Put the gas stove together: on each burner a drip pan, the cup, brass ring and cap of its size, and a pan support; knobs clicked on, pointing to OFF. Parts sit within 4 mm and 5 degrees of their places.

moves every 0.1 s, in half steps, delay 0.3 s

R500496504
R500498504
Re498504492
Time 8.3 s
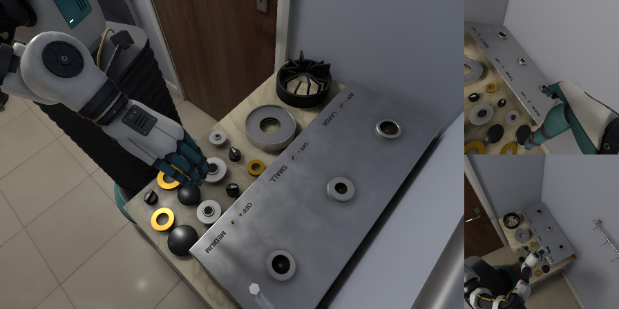C558 R464603313500600500592500462096t515488623i521606624m504606625r487607622l472604602e372511320

Re500500488
R498498502e501496486
Re505494484
Re507494482
Re509490482
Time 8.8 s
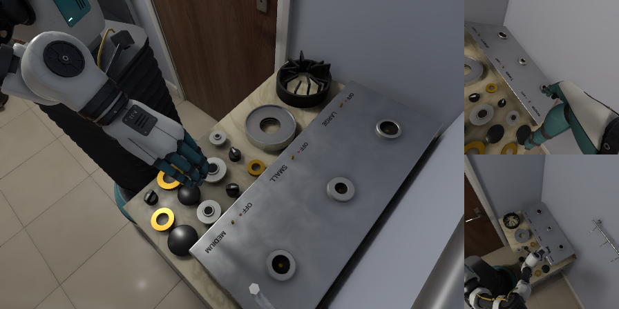C558 R464603313500600500592500462096t515488623i521606624m504606625r487607622l472604602e373510319

Re511488482
Re513486482
Re515486483
Re515486483
Re517484485
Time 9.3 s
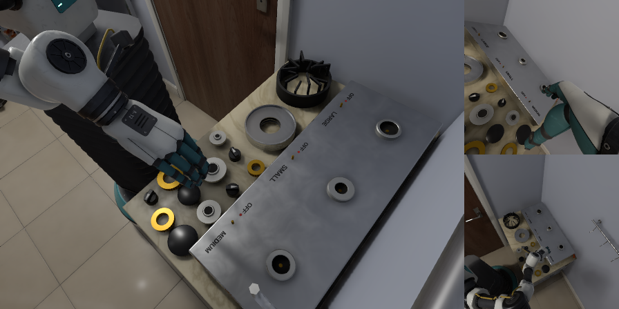C558 R464603313500600500592500462096t515488623i521606624m504606625r487607622l472604602e376506315

R500498502e518484487
Re518484487
Re516486489
R500496504e516486491
Re514488494
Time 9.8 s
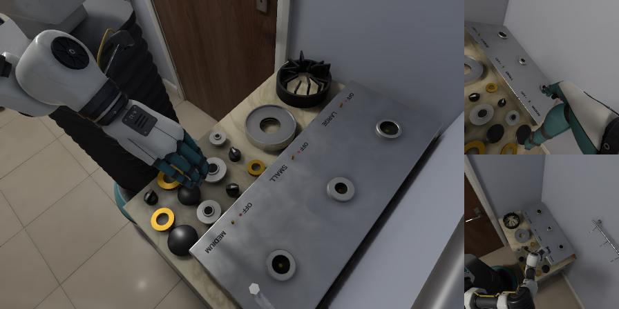C558 R464603313500600500592500462096t515488623i521606624m504606625r487607622l472604602e382501313

Re510490494
R498496502e508492494
R498496502e504496494
Re502496496
hold
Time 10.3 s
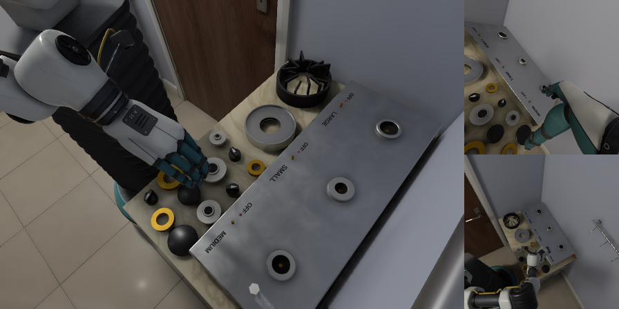C558 R464603313500600500592500462096t515488623i521606624m504606625r487607622l472604602e386497312

hold
hold
hold
hold
hold
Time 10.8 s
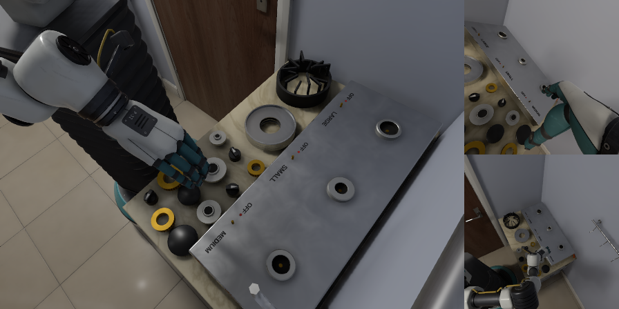C558 R464603313500600500592500462096t515488623i521606624m504606625r487607622l472604602e387496311

Rm500499500
Ri498500500m500488501r500494501l500499500
Ri496500500m500457488r500467498l502482507
Ri495500500m502442464r502439474l505451500
Rm502458455r502446453l507438474
Ri498500500m502482466r504471452l505458454
Rr502494474l503487462
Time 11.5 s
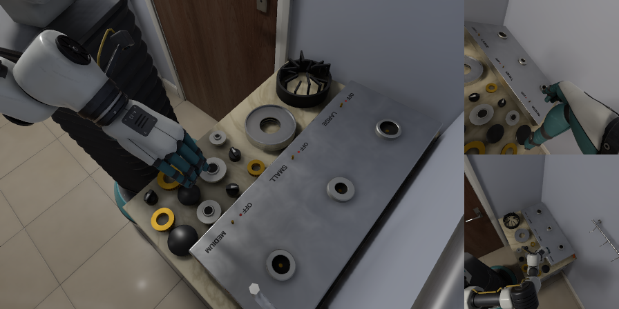C558 R464603313500600500592500462081t515488623i517606624m504562611r486568617l473581609e387496311

Rm500498493r500499492l501500483
Rr500500495l501500494
Rl500500496
R498496502r500500498l500500498
R496494498r500500499l500500499
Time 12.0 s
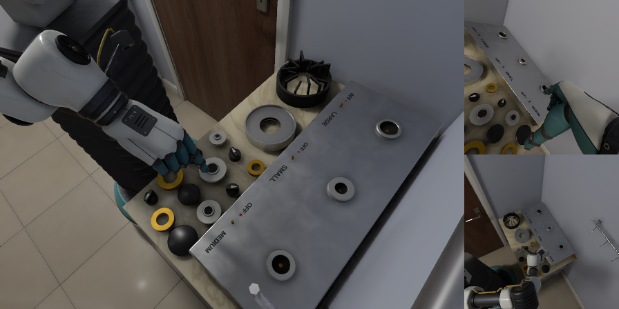C558 R464603313500600500592500462072t515488623i515605624m506543575r490540569l479539562e387496311

R494494494498500498500
R492494490498502496500
R490494488498502496500
R487492484498500496500
R483492481496500496500
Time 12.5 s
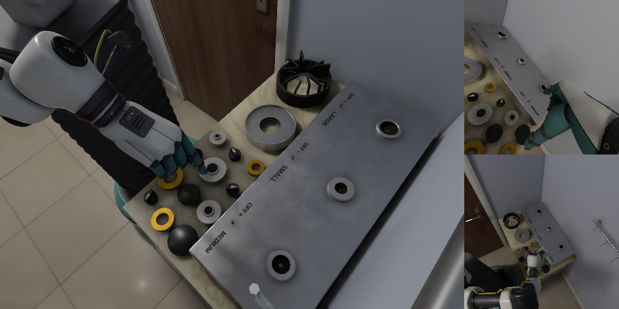C558 R463603312501600499592499461072t515488623i515606624m506543575r490540566l479539560e384497310

R481492479496502494500
R479494479496502494500
R477496477494502494500
R475496477494504494500
R473496477494504494500
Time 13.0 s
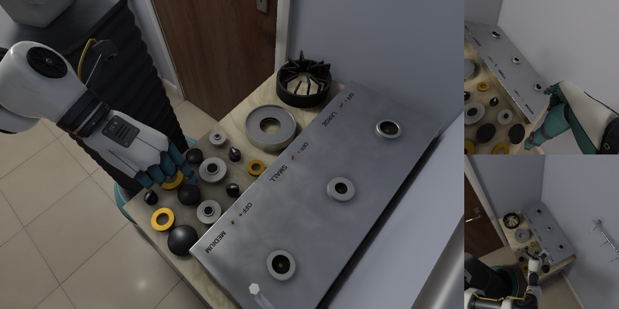C558 R458602305506600496592493460072t515488623i515606624m506543575r490540566l479539560e373502305

R471498477494504494500
R469502479494504494500
R467504481494504494500
R467506483496504496500
R467508485496504496500
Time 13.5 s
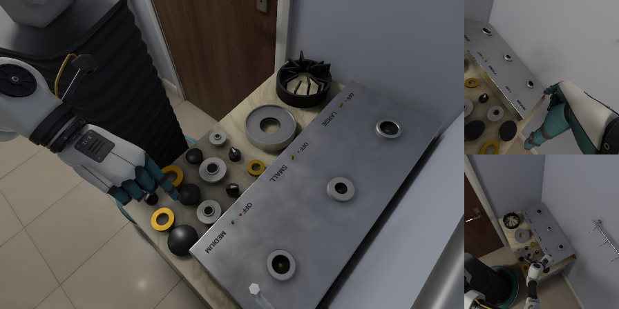C558 R452602299511599491590487458072t515488623i515606624m506543575r490540566l479539560e358513301

R468512489496504496500
R470514495496504496500
R470516499496504498500
R472518503496504498500
R474520507
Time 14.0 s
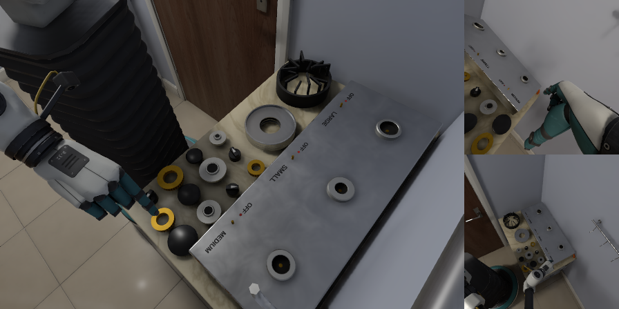C558 R443605295514598487588481455072t515488623i515606624m506543575r490540566l479539560e340532301

R478520511498502500500e455598534
R481522517e463594539
R485522521e471590541
R489520522e478590547
R491520526e484588551
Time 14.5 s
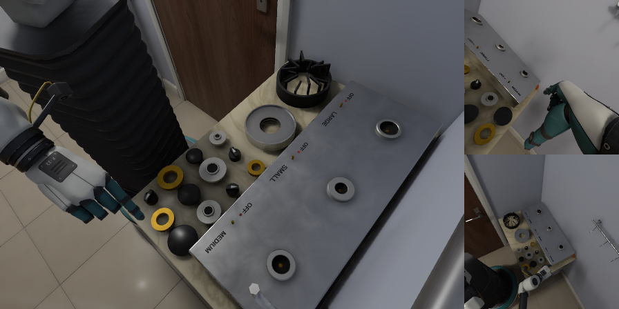C558 R436611296515598485586480454072t515488623i515606624m506543575r490540566l479539560e328556308

R495518530502500500500e490582550
R497520532
R501516532502498500500
R503514534504496500500
R505512534504496502500
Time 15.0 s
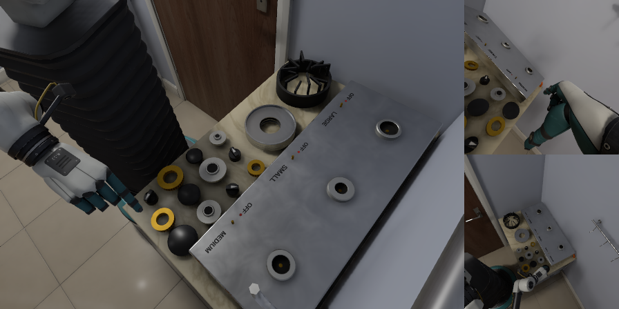C558 R433616303515598486586480454072t515488623i515606624m506543575r490540566l479539560e325580322

R505512534504496502500
R507508534504496500500
R507506532502496500500
R507506530502496500500
R509504528502496500500
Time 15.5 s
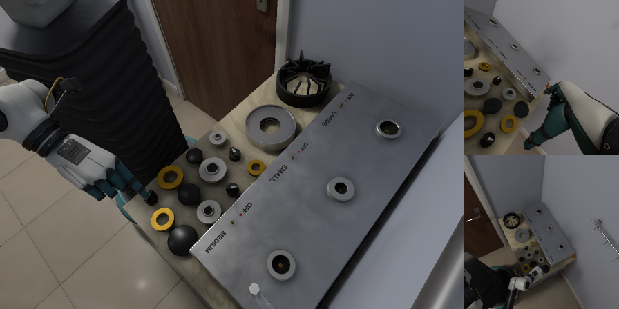C558 R434620311515598490588482456072t515488623i515606624m506543575r490540566l479539560e327595335

R509502524502496500500
R509500522
R507500518502498500500
R506500514
R504500510502498500500
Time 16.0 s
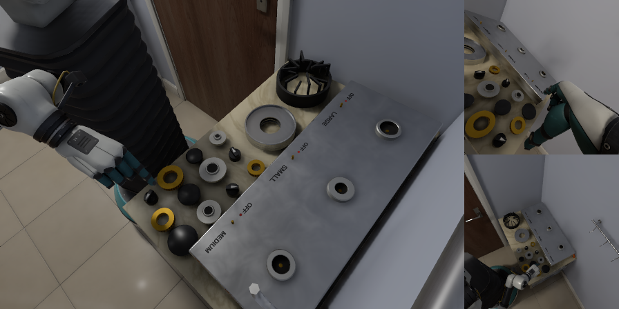C558 R435621317515598491589482459072t515488623i515606624m506543575r490540566l479539560e332604346

hold
hold
hold
hold
R504498504
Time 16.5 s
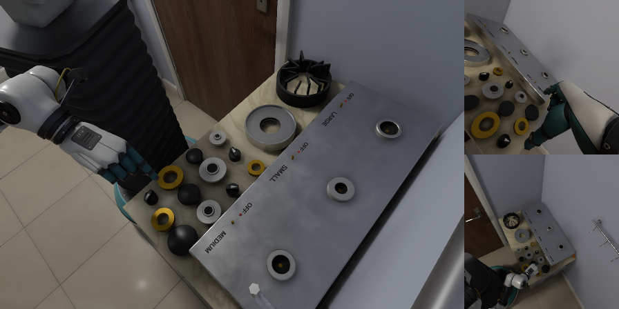C558 R435621319516598493590483459072t515488623i515606624m506543575r490540566l479539560e333605348

R504496506
hold
hold
R504498502
hold
Rt500502501i500498501
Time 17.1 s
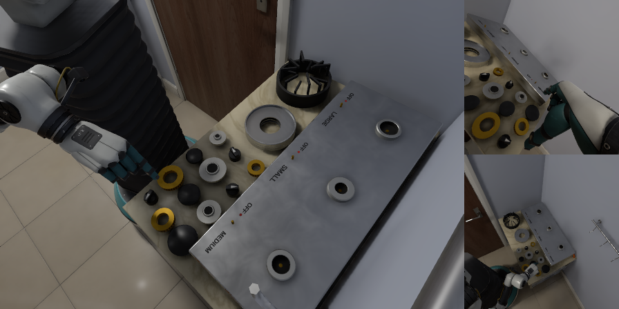C558 R436621320516598493590483459072t515488623i515606624m506543575r490540566l479539560e333606349

R496508504t500512501i500489501
R488522506t500512501i500488501
R476542509500498500500t500513501i500488498
R468556513i500488488
R468558513500498500500t500503498i501486483
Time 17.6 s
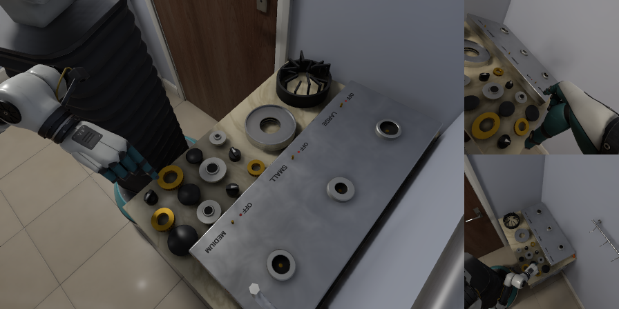C558 R435622320516599493590483459062t515493624i515597626m506543575r490540566l479539560e331605350

R474548511500498500500t500506493i501489486
R486530508t500510485i501490494
R496512504t501510484i501490499
R502500502t500510488i501488500
Rt501510495i501495500
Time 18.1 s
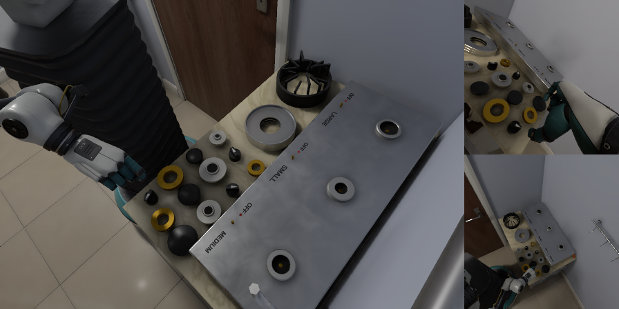C558 R427636322516598493590483461037t516508621i516577608m506543575r490540566l479539560e321602356

Rt501510498i501494499
Rt501510500
Rt501507500i500497500 B501501502
Rt500502499i500496498m500500499r500501499 B507506511
Rt500496499i500499500r500501500 B516513526
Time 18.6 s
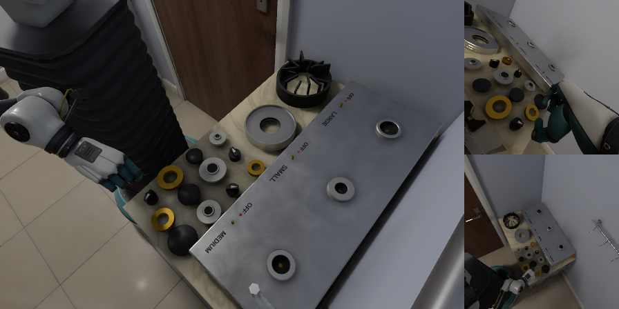C558 R427636322516598493590483461014t517525606i518564608m506543575r490540566l479539560e321602356

Rt500502500m500501500 B525522542
Ri500501501 B532529554
B538535564
Rt501505497i501494497m500500499r500500499l500500499 B540537567
Rt500498500i499500500m501500500r500499500l501500500 B540538569
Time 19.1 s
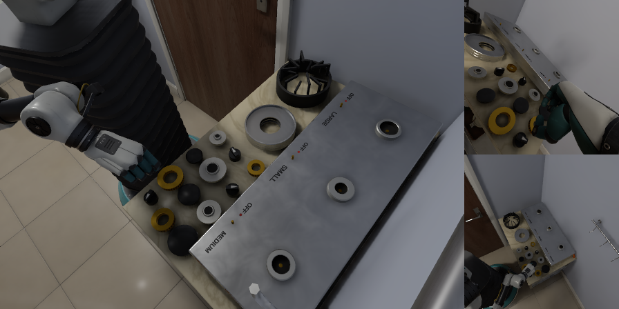C558 R446636331517598495594482470009t517529606i518562608m506543574r490540566l479539560e344604356

Rt500500501i499501501m500500501 B537535564
Rm500500501 B533530557
Ri500501500 B526523545
Rr500501500 B517516530
B508507514
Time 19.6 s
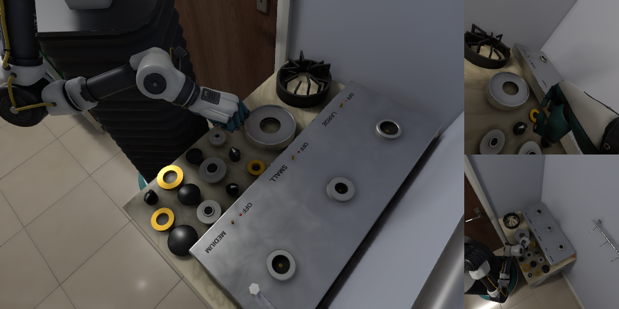C558 R494636363517599499598483494006t517532606i518561608m506544574r490540566l479539560e386602360

hold
hold
hold
hold
hold
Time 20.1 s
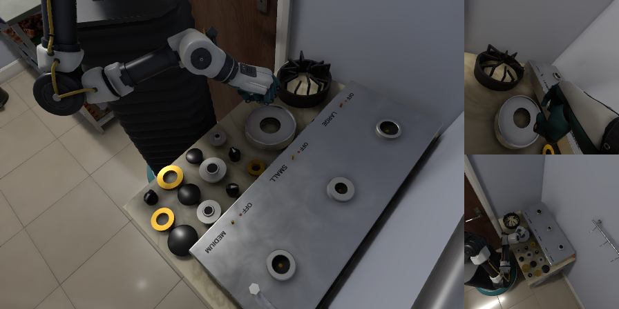C558 R506636375517599500599483501006t517532607i518562608m506544574r490540566l479539560e395602361

hold
hold
hold
R490520498
R478548497
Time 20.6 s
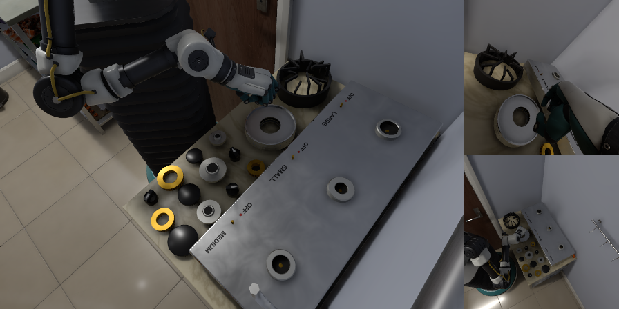C558 R506636375517598500598483501006t517532607i518562608m506544574r490540566l479539560e395602362

R466578497500498500500
R458592496
R460588493500498500500
R468570495
R484538499
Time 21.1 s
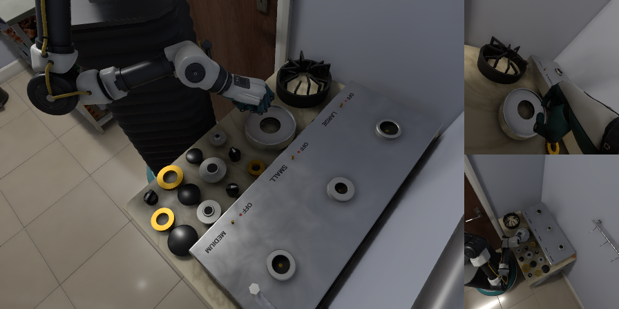C558 R501648374517598501598483502006t517532607i518562608m506544574r490540566l479539560e388602367

R496512500
hold
R502498502
hold
R502500502
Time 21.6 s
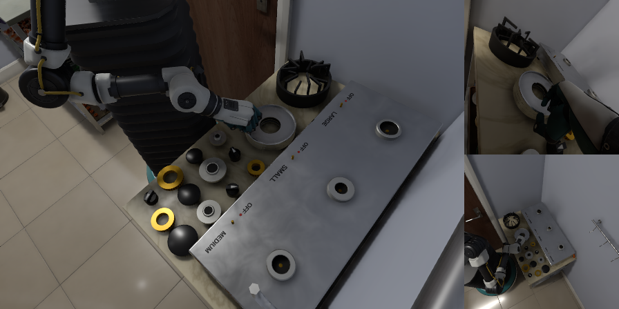C558 R495660372517598501598483503006t517532607i518562608m506544574r490540566l479539560e385601370

R504506502498498500500
R504508504
R504508504
R502508502
R502508502
R502508502
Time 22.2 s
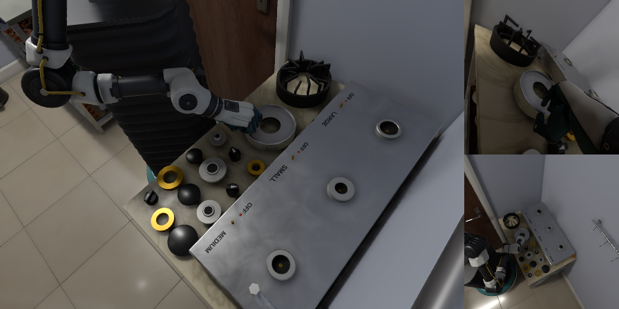C558 R495662373517598500598483504006t517532607i518562608m506544574r490540566l479539560e385602371

R502506502
R500506502
R500508502
R502508502
R502498502
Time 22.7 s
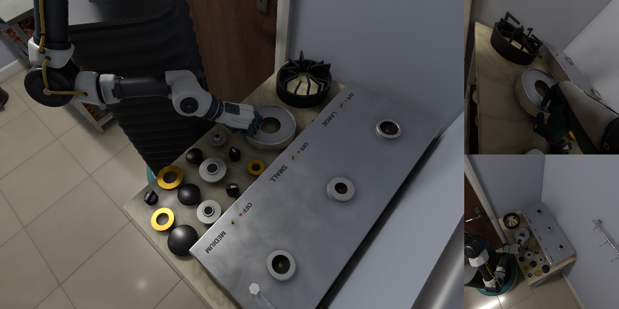C558 R495665373517598500598483504006t517532607i518562608m506544574r490540566l479539560e386603373

R500496502
Ri499501501
hold
hold
hold
Rt500505500i500496501
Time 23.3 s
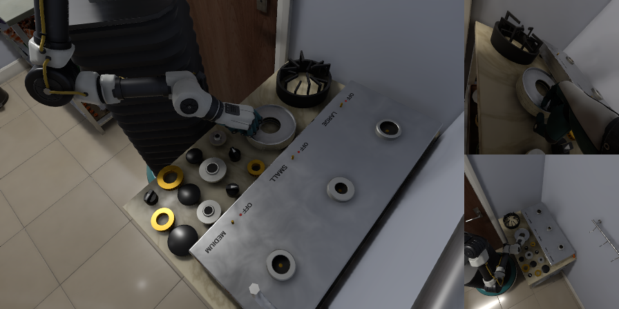C558 R495665373518598500598482504006t517532607i518562608m506544574r490540566l479539560e386603373

hold
Ri501495500
Ri501494500
Rt500496500
Rt500496499i500495500
Rt500502497i500497498
Rt502516491i503487491m500500497r500500497l500500498
